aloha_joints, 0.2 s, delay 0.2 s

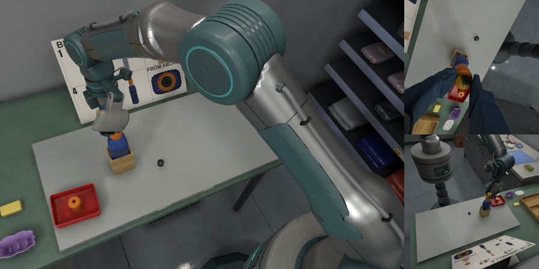R joints -8 54 74 4 63 -75, 646 98 281, -21 3 -98, -96 15 21, 30. Torso joints 398. Base. Camera 219 310 1015, 30 -43 -85, -69 -71 12
[-0.135, 0.946, 1.298, 0.064, 1.103, -1.313, 0.33, 0.398, 0.000, 0.000, 0.000]

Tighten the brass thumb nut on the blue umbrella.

[-0.126, 0.941, 1.310, 0.104, 1.085, -1.160, 0.01, 0.398, 0.000, 0.000, 0.000]
